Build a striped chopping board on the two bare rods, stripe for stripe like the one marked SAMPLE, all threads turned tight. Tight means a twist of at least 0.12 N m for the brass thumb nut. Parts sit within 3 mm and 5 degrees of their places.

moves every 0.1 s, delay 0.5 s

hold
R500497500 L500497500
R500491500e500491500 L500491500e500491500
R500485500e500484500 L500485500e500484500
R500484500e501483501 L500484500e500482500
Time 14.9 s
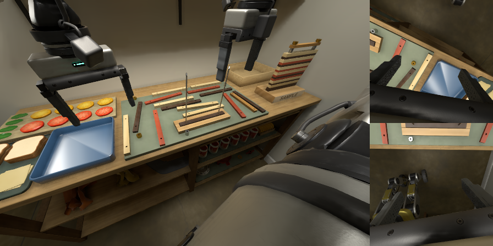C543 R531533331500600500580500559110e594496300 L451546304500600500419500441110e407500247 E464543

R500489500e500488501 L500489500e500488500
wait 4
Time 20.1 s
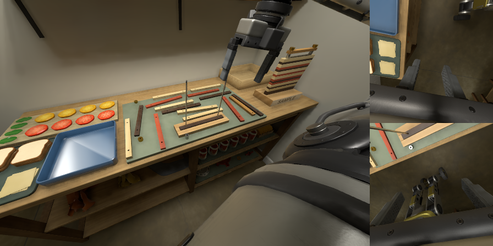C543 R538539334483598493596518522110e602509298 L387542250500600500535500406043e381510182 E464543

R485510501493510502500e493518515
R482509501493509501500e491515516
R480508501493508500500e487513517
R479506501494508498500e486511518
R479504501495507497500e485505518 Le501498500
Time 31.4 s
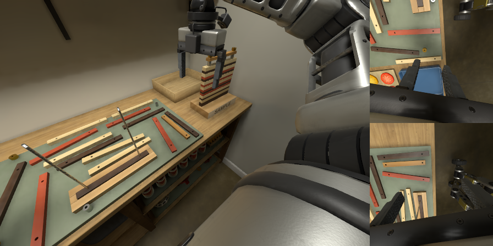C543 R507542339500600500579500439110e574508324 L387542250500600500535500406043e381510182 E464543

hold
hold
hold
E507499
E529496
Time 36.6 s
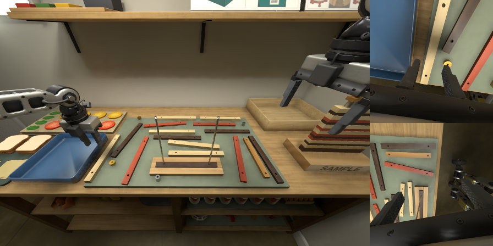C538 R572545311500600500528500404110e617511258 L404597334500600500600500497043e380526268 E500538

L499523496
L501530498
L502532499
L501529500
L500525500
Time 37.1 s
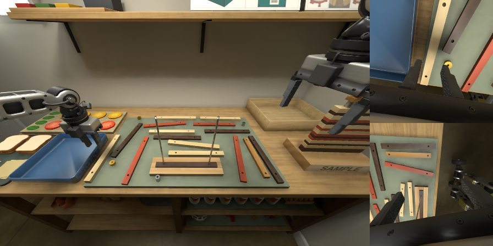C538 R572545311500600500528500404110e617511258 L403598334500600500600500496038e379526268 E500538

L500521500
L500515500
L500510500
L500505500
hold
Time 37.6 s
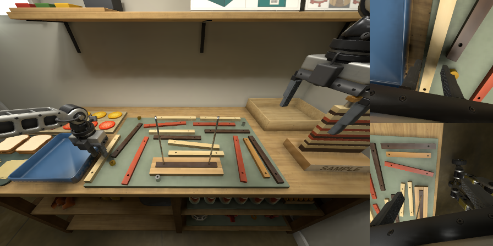C538 R572545311500600500528500404110e617511258 L404614333500600500600500496038e380532270 E500538

L500500500
L500500500500500500462
hold
hold
hold
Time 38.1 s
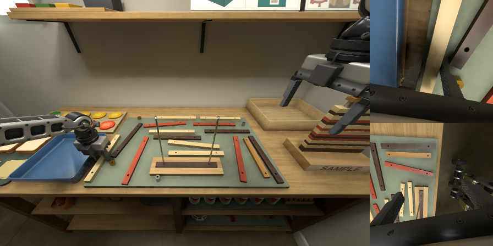C538 R572545311500600500528500404110e617511258 L404620333500600500600500496038e381535271 E500538

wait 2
L500491500
L500482500
L501477500500499500500
L502476499500496500500e498489497
L505474497500491500500e497488495
L511471494500486500500e497487494
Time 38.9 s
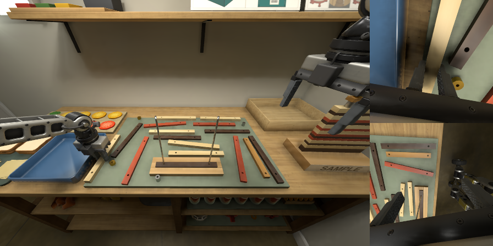C538 R572545311500600500528500404110e617511258 L404620333500600500600500496023e381535271 E500538

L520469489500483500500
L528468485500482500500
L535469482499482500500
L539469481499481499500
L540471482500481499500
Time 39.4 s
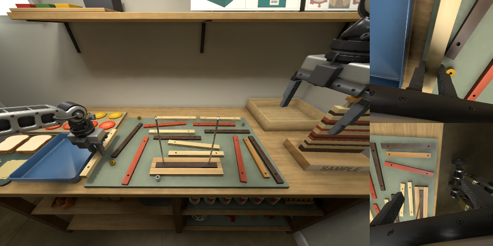C538 R572545311500600500528500404110e617511258 L405609332500600500600500503023e380530269 E500538

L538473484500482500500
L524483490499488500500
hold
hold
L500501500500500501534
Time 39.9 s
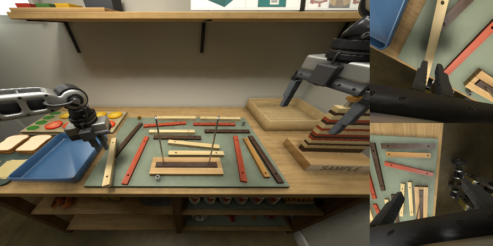C538 R572544311500600500528500404110e617511258 L423589323500600500592500540000e379522267 E500538

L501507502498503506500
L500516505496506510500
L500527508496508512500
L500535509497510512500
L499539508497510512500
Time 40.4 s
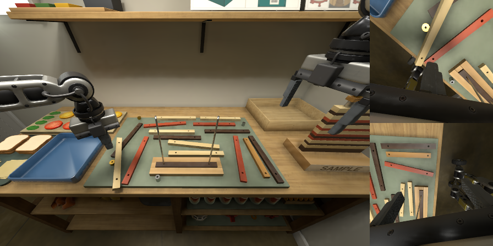C538 R572544311500600500528500404110e617511258 L431583320500600500585500552000e381520268 E500538

L496538507498508513500
L492534504497505514500
L488530500496502513500
L488525498498501508500e511508509
L490520498
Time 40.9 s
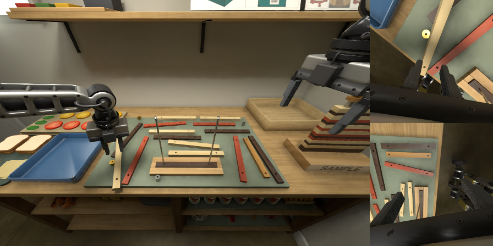C538 R572544311500600500528500404110e617511258 L431594322482598495589518541034e389521279 E500538

L493515499
L495511499
L498506499
hold
hold
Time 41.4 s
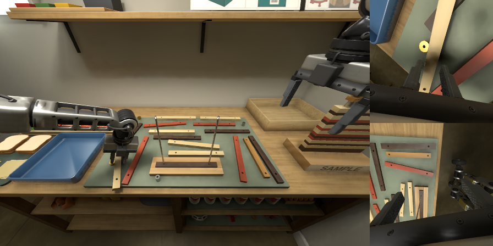C538 R572545311500600500528500404110e617511258 L426613324460591492586540532034e399529288 E500538

L500499500500500500466
hold
hold
hold
hold
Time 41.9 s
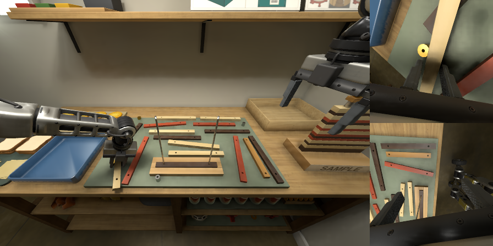C538 R572545311500600500528500404110e617511258 L425618323460592492586540532034e398530288 E500538

hold
L500492500
L500483500500499499500
L502478501502498493500
L505477500505497488500
L507473497505493487500
L511468494504488489500
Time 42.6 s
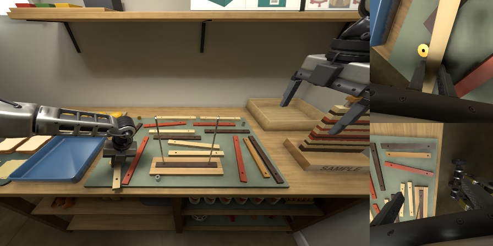C538 R572545311500600500528500404110e617511258 L425617323460591492586540532023e398530288 E500538

L516464491503485491500
L519462489503484493500
L522461487503483494500e497483492
L526461487503483494500
L529462488503483495500
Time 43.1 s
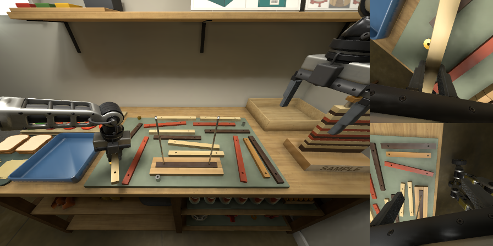C538 R572545311500600500528500404110e617511258 L427604323477597496588523542023e391525281 E500538

L531464490503483495500
L532465492504483495500
L533466495504483496500
L535468496502483497500
L536468497500482498500
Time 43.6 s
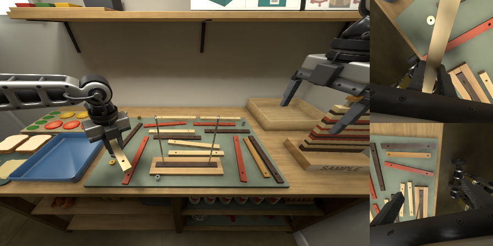C538 R572544311500600500528500404110e617511258 L441580316492600498570508571023e387515275 E500538

L537469498500482499500e529475512
L538470498500483499500
L539470498500483499500
L539471498500483499500
L537474498500484499500
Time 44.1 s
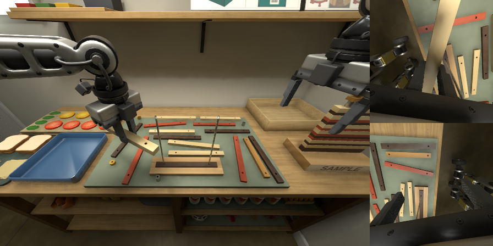C538 R572544311500600500528500404110e617511259 L457564313498600501547500588023e393508278 E500538

L533478498500485499500
L524484498500489499500
L516489499500493499500
L507494500500496499500
hold
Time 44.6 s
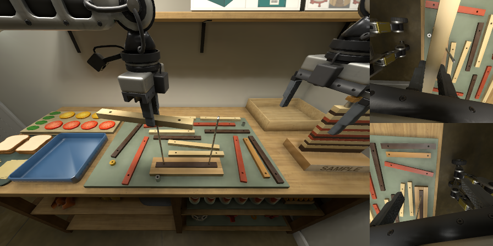C538 R572545311500600500528500404110e617511258 L479548312499600500515500599023e410496284 E500538

L500500500500500500500
hold
B501500500
B510500500
B524500500
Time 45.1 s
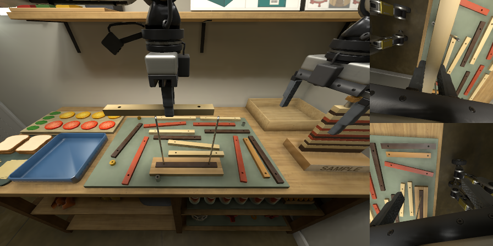C538 R572545311500600500528500404110e617511258 L488541311500600500500500600023e421490285 E500538

B536500501
B540500501
B532500500
B516500500
hold
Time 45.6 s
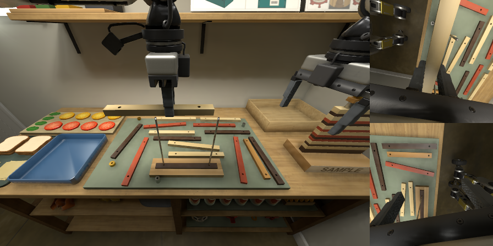C537 R572544311500600500528500404110e617511258 L488541311500600501500499600023e421491285 E500538

hold
hold
hold
hold
hold
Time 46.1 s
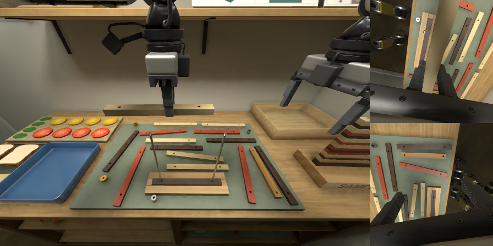C538 R572545311500600500527500404110e617511258 L488541311500600499500501600023e421490284 E500538

L500505500
L500510500
L500513500
L500512500
L500507500
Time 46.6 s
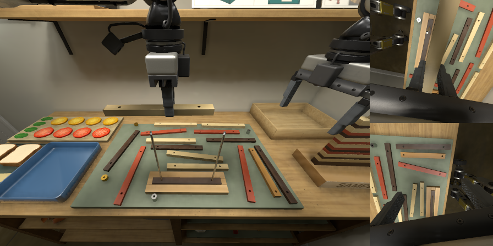C538 R572545311500600500528500404110e617511258 L488541311500600500500500600023e421490285 E500538

hold
hold
L506500498
L514500496
L523500492
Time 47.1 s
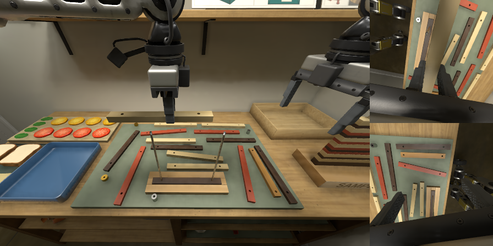C538 R572545311500600500528500404110e617511258 L488547311500600500500500600023e420492286 E500538

L530501490
L530501490500501500500
L525501491
L516503495
L507504498
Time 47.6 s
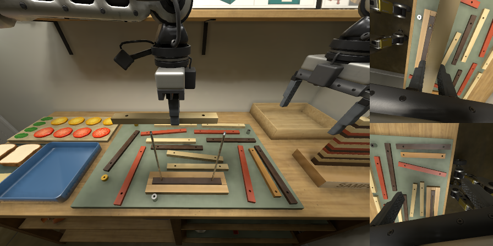C538 R572545311500600500528500404110e617511258 L492547310500600500500500600023e423492287 E500538

L502503500
hold
hold
hold
L500504500
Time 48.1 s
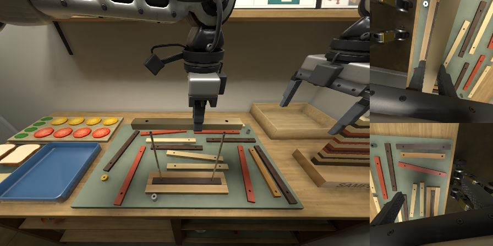C538 R572545311500600500528500404110e617511258 L505548306500600500501500600023e434491289 E500538

L500508500
L500509500
L500507500
L500506500
L500505499
L501505499
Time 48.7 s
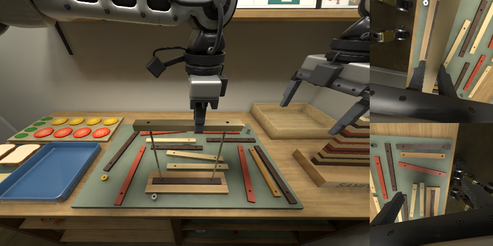C538 R572545311500600500528500404110e617511258 L505549306500600500501500600023e435491289 E500538

L502504499
L501503500
L499502501
L497502502
hold
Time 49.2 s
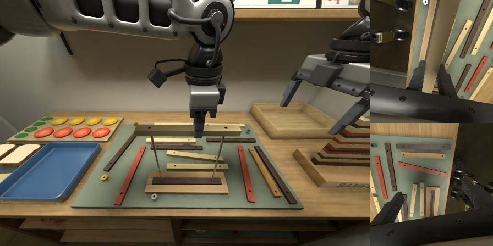C538 R572545311500600500528500404110e617511258 L505553305500600500501500600023e435493290 E500538

L498503500
L501502499
hold
hold
hold
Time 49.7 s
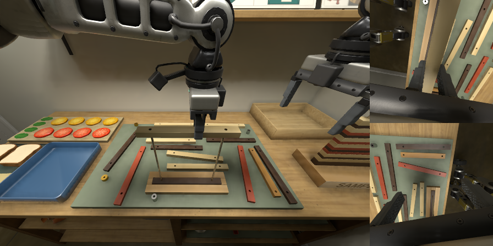C538 R572545311500600500528500404110e617511259 L505554306500600500501500600023e435493290 E500538

L500507500
L500517500
L500530500
L500539500e505508505
L500546500e511503503
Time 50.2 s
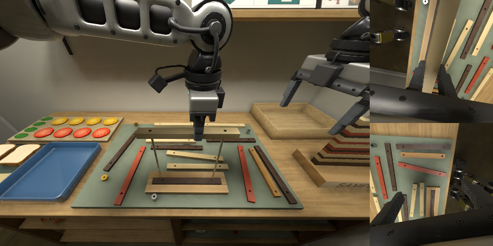C538 R572545311500600500528500404110e617511258 L505555306500600500501500600023e435493290 E500538

L500548500e515501501
L500549500e519503502
L500549500e522504502
L500549500e525507503
L500548500e527510503
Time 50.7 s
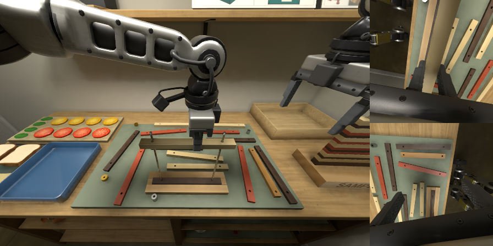C538 R572545311500600500528500404110e617511258 L505568306500600500501500600023e436497293 E500538

L500544500e526512502
L500538500e523513502
L500528500e516511502
L500517500501500500517e510508501
L500508500e505504500
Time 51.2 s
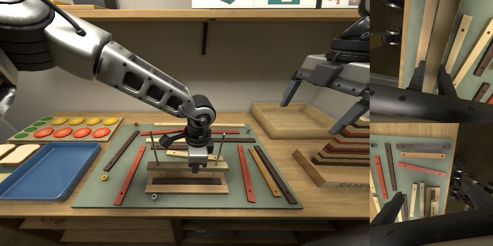C538 R572545311500600500528500404110e617511258 L505595306500600500501500600023e447499294 E500538

Le502501500
hold
hold
hold
R501505500500503500460 L500492500
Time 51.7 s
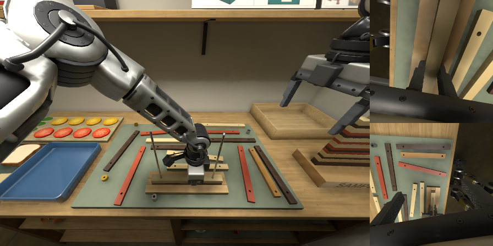C538 R572545311500600500528500404110e617511258 L505613306500600500501500600032e457505295 E500538

R502509500500507500460 L500484501
R504514501500511500460 L500479505
R505518502500515500465 L500477512
R505519501500518500500 L499480527
R505519501500519500500 L497485541
